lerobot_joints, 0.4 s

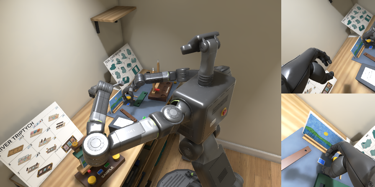R joints 65 15 -74 68 42 -58 39, 605 -15 911, 0 0 -100, 95 32 0, 31, tips 15 24 124, 24 70 126, 6 70 125, -10 40 66, -21 39 60. L joints 109 78 -94 124 69 -58 41, 458 293 1175, 26 -5 -97, -94 20 -26, 24, tips 15 -27 124, 24 -66 125, 6 -66 125, -10 -41 66, -22 -40 59. Torso joints 374. Base. Camera -373 719 1860, 60 -53 -59, -70 -71 -7
{"right_j1.pos": 64.8, "right_j2.pos": 14.6, "right_j3.pos": -74.3, "right_j4.pos": 68.4, "right_j5.pos": 42.1, "right_j6.pos": -58.1, "right_j7.pos": 39.0, "right_grip.pos": 32, "right_thumb_x.pos": 15.2, "right_thumb_y.pos": 24.2, "right_thumb_z.pos": 124.3, "right_index_x.pos": 23.7, "right_index_y.pos": 69.9, "right_index_z.pos": 125.6, "right_middle_x.pos": 6.3, "right_middle_y.pos": 70.0, "right_middle_z.pos": 125.2, "right_ring_x.pos": -9.7, "right_ring_y.pos": 40.5, "right_ring_z.pos": 65.8, "right_little_x.pos": -21.4, "right_little_y.pos": 38.7, "right_little_z.pos": 59.8, "left_j1.pos": 108.7, "left_j2.pos": 78.2, "left_j3.pos": -93.6, "left_j4.pos": 124.3, "left_j5.pos": 69.0, "left_j6.pos": -57.9, "left_j7.pos": 41.5, "left_grip.pos": 25, "left_thumb_x.pos": 14.7, "left_thumb_y.pos": -27.1, "left_thumb_z.pos": 123.9, "left_index_x.pos": 24.1, "left_index_y.pos": -66.3, "left_index_z.pos": 125.1, "left_middle_x.pos": 6.2, "left_middle_y.pos": -66.5, "left_middle_z.pos": 125.3, "left_ring_x.pos": -9.7, "left_ring_y.pos": -40.6, "left_ring_z.pos": 66.4, "left_little_x.pos": -21.5, "left_little_y.pos": -39.6, "left_little_z.pos": 59.2, "t1.pos": 374.2, "forward.pos": 0.0, "left.pos": 0.0, "turn_left.pos": 0.0}

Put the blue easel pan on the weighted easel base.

{"right_j1.pos": 64.1, "right_j2.pos": 12.0, "right_j3.pos": -74.5, "right_j4.pos": 62.3, "right_j5.pos": 43.0, "right_j6.pos": -54.2, "right_j7.pos": 34.9, "right_grip.pos": 32, "right_thumb_x.pos": 15.4, "right_thumb_y.pos": 24.1, "right_thumb_z.pos": 124.3, "right_index_x.pos": 23.7, "right_index_y.pos": 69.3, "right_index_z.pos": 125.6, "right_middle_x.pos": 6.3, "right_middle_y.pos": 69.4, "right_middle_z.pos": 125.2, "right_ring_x.pos": -9.8, "right_ring_y.pos": 40.8, "right_ring_z.pos": 65.0, "right_little_x.pos": -21.0, "right_little_y.pos": 39.2, "right_little_z.pos": 59.5, "left_j1.pos": 108.7, "left_j2.pos": 78.2, "left_j3.pos": -93.6, "left_j4.pos": 124.4, "left_j5.pos": 69.0, "left_j6.pos": -57.9, "left_j7.pos": 41.5, "left_grip.pos": 25, "left_thumb_x.pos": 14.7, "left_thumb_y.pos": -27.2, "left_thumb_z.pos": 123.9, "left_index_x.pos": 24.0, "left_index_y.pos": -65.7, "left_index_z.pos": 125.0, "left_middle_x.pos": 6.2, "left_middle_y.pos": -65.9, "left_middle_z.pos": 125.2, "left_ring_x.pos": -9.7, "left_ring_y.pos": -40.6, "left_ring_z.pos": 66.5, "left_little_x.pos": -21.4, "left_little_y.pos": -39.6, "left_little_z.pos": 59.2, "t1.pos": 374.2, "forward.pos": 0.0, "left.pos": -0.1, "turn_left.pos": 0.0}
